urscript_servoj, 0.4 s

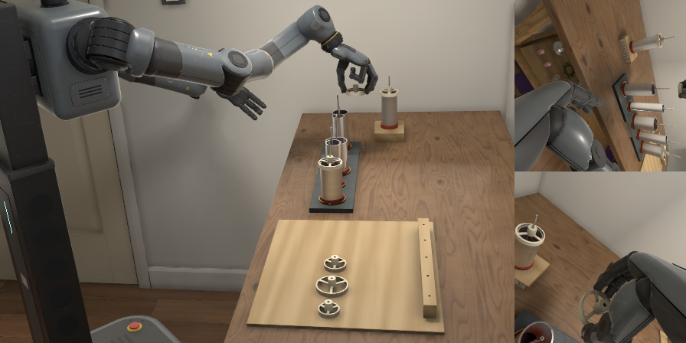R joints 60 23 -35 51 14 -84 72, 771 -257 212, 0 0 -100, 69 -73 0, 47, tips 17 14 123, 26 77 125, 6 78 124, -14 43 56. L joints 42 34 -49 39 -43 67 -161, 633 95 136, -33 -94 3, -68 26 68, 96, tips 17 13 122, 29 -106 123, 6 -107 125, -18 -107 121. Torso joints 680. Base. Camera -513 -1656 821, 50 76 -41, 81 -58 -8
servoj([1.0456, 0.4057, -0.6096, 0.8915, 0.2478, -1.4639, 1.2573]) # right
rq_move(129) # right
set_thumb([0.017, 0.014, 0.123]) # right
set_index([0.026, 0.077, 0.125]) # right
set_middle([0.006, 0.078, 0.124]) # right
set_ring([-0.014, 0.043, 0.056]) # right
servoj([0.7357, 0.5857, -0.8548, 0.6721, -0.7459, 1.1668, -2.8176]) # left
rq_move(0) # left
set_thumb([0.017, 0.013, 0.122]) # left
set_index([0.029, -0.106, 0.123]) # left
set_middle([0.006, -0.107, 0.125]) # left
set_ring([-0.018, -0.107, 0.121]) # left
set_torso([0.680])
set_base([0.000, 0.000, 0.0000])

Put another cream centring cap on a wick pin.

servoj([1.0878, 0.3347, -0.6701, 0.8867, 0.2521, -1.5157, 1.3386]) # right
rq_move(169) # right
set_thumb([0.018, 0.025, 0.122]) # right
set_index([0.026, 0.072, 0.124]) # right
set_middle([0.006, 0.073, 0.123]) # right
set_ring([-0.013, 0.043, 0.056]) # right
servoj([0.7361, 0.5871, -0.8546, 0.6748, -0.7463, 1.1665, -2.8154]) # left
set_torso([0.679])
set_base([0.000, 0.000, -0.0001])
